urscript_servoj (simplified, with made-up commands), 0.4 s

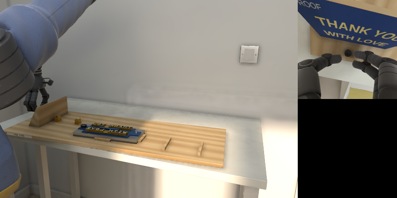R joints 116 -14 -116 88 -58 26 -3, 655 324 53, 0 -1 -100, -96 -29 0, 29, tips 0 -26 159, 15 25 160, -15 25 161. Torso joints 628. Base. Camera -232 -723 447, 87 42 -26, 44 -90 1
servoj([2.0195, -0.2466, -2.0325, 1.5274, -1.0183, 0.4505, -0.0609])
rq_move(207)
set_thumb([0.000, -0.026, 0.159])
set_index([0.015, 0.025, 0.160])
set_middle([-0.015, 0.025, 0.161])
set_torso([0.628])
set_base([0.000, 0.000, 0.0000])

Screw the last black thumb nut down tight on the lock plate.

servoj([1.9884, -0.2528, -2.0482, 1.5237, -1.0084, 0.4217, -0.0601])
rq_move(206)
set_thumb([0.000, -0.027, 0.159])
set_index([0.015, 0.025, 0.161])
set_base([0.000, 0.000, 0.0001])
